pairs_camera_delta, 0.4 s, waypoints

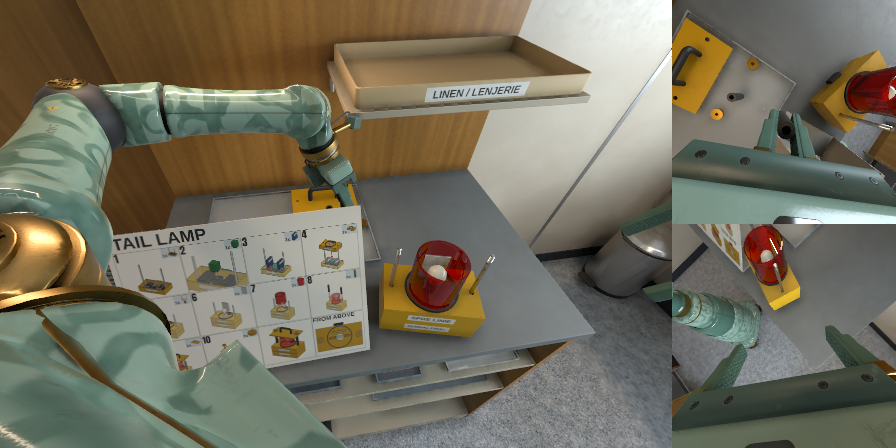R 427 45 412, -47 47 75, 36 -67 65, 110. L 18 -52 625, 33 61 72, 47 56 -69, 17. Base. Head 39 46. Camera 617, 0 -69 -72

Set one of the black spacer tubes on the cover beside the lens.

R: position x=+0 y=+0 z=+0 | L: position x=+102 y=-2 z=-91 rotation rx=+0.7 ry=-20.7 rz=-19.1 grip=-5 | head pan=-0.1 tilt=+0.0
